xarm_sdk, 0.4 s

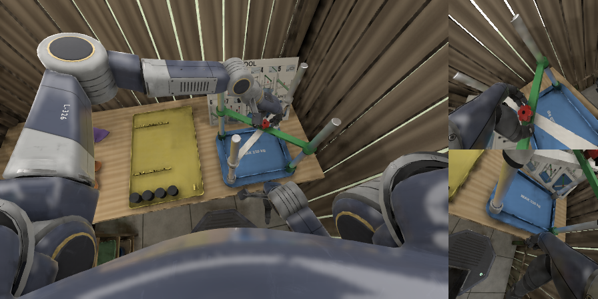R 167 -169 927, -40 2 -92, 88 -26 -39, 96, tips 15 -12 123, 21 106 124, 4 106 125, -13 107 122, -28 104 102. L 421 -184 1065, 1 1 -100, -12 99 1, 45, tips 15 -16 124, 24 -76 125, 6 -77 125, -9 -41 64, -21 -39 57. Base. Head -6 64. Camera 94 -7 1565, 43 -5 -90, -11 -99 0
right.set_servo_cartesian([166.8, -169.0, 926.5, -157.0, 5.1, 75.9])
right.set_gripper_position(850)
right.move_thumb(14.9, -12.0, 123.1)
right.move_index(21.1, 105.6, 124.2)
right.move_middle(3.9, 106.3, 125.3)
right.move_ring(-12.5, 106.7, 121.6)
right.move_little(-28.1, 104.4, 102.2)
left.set_servo_cartesian([421.5, -184.4, 1065.1, 179.6, 0.4, -173.1])
left.set_gripper_position(401)
left.move_thumb(15.1, -16.3, 124.4)
left.move_index(23.7, -76.5, 125.1)
left.move_middle(6.4, -76.7, 125.3)
left.move_ring(-9.5, -40.6, 64.3)
left.move_little(-21.5, -39.5, 57.0)
base.move(0.0, 0.0, 0.0)
head.move(-6.2, 64.0)

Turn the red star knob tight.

right.set_servo_cartesian([166.9, -169.7, 926.4, -157.0, 5.0, 75.9])
left.set_servo_cartesian([421.5, -185.7, 1064.5, 179.6, 0.0, -145.2])
left.set_gripper_position(398)
left.move_thumb(14.8, -17.0, 124.6)
left.move_index(23.6, -76.6, 125.1)
left.move_middle(6.4, -76.4, 125.3)
left.move_ring(-9.5, -40.4, 65.7)
left.move_little(-21.5, -39.5, 59.6)
head.move(-6.1, 63.8)
